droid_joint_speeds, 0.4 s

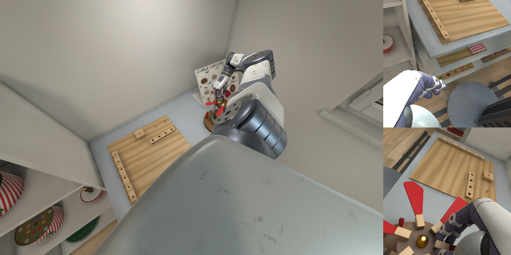R joints 34 81 -67 34 139 -94 -117, 262 -696 985, -24 7 -97, 46 89 -5, 8, tips 15 35 125, 25 56 126, 7 58 125, -10 42 56, -22 42 51. L joints -57 39 48 133 95 -92 -11, 151 333 1036, -57 -36 -74, -79 49 37, 96, tips 15 12 123, 21 -106 124, 4 -106 125, -13 -107 122, -28 -104 102. Torso joints 850. Base. Head -58 55. Camera 88 -61 1551, 30 -49 -82, -85 -53 0

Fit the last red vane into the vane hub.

[0.00, 0.00, 0.00, 0.00, 0.00, 0.00, 0.00, 0.82, -0.003, -0.031, 0.006, 0.003, 0.021, 0.005, 0.000, 0.019, 0.003, 0.000, 0.000, 0.000, 0.000, 0.000, 0.000, 0.00, 0.00, 0.00, 0.00, 0.00, 0.00, 0.00, 0.00, 0.000, 0.000, 0.000, 0.000, 0.000, 0.000, 0.000, 0.000, 0.000, 0.000, 0.000, 0.000, 0.000, 0.000, 0.000, 0.000, 0.000, 0.000, 0.000, 0.00, 0.00]
